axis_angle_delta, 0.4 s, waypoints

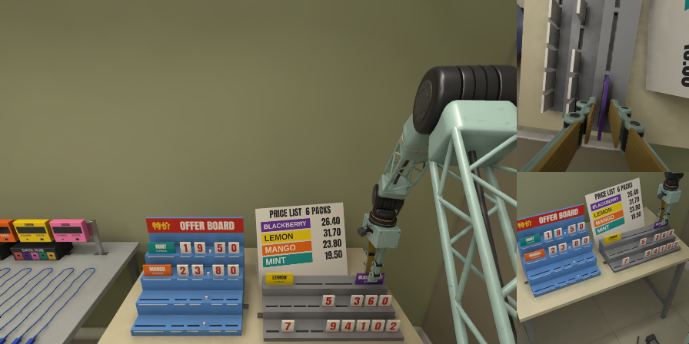R 820 -242 153, -1 1 -100, 100 1 -1, 24. Base. Camera 73 210 857, 94 0 -34, 0 -100 0

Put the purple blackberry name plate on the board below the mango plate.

position: 0.0 0.1 -0.2; rotation: -0.85 -0.53 0.00 0.6
base: 0.0 0.0 0.0
